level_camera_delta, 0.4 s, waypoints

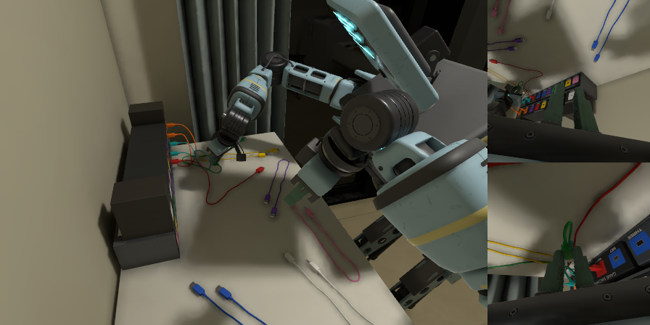R -115 567 859, -40 86 31, -61 0 -79, 15. L 84 341 396, -39 86 32, -63 1 -78, 14. Base. Camera 1433, -1 56 83, 100 2 0

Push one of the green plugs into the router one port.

R485502440499450500492 L500500500500500500500 B500500500
